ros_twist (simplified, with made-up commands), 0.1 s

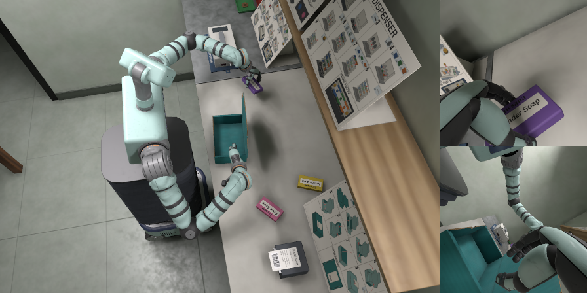R 382 -140 142, 20 55 -81, -12 84 53, 28, tips 13 19 105, 17 59 105, 3 60 105. L 549 264 98, -14 -24 -96, -87 -44 24, 55, tips 12 -6 104, 18 -73 105, 4 -73 105. Base. Camera 255 -870 1526, 4 49 -87, 99 -16 -4

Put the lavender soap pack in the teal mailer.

right_twist: {linear: {x: 0.000, y: 0.000, z: 0.000}, angular: {x: 0.00, y: 0.00, z: 0.00}}
right_gripper: {position: 0.028}
right_thumb: {thumb_x: 0.000, thumb_y: 0.000, thumb_z: 0.000}
right_index: {index_x: 0.000, index_y: 0.000, index_z: 0.000}
right_middle: {middle_x: 0.000, middle_y: 0.000, middle_z: 0.000}
left_twist: {linear: {x: -0.210, y: -0.038, z: 0.019}, angular: {x: -0.14, y: 0.33, z: -0.39}}
left_gripper: {position: 0.040}
left_thumb: {thumb_x: 0.000, thumb_y: 0.000, thumb_z: 0.000}
left_index: {index_x: 0.000, index_y: 0.000, index_z: 0.000}
left_middle: {middle_x: 0.000, middle_y: 0.000, middle_z: 0.000}
cmd_vel: {linear: {x: 0.000, y: 0.000}, angular: {z: 0.00}}
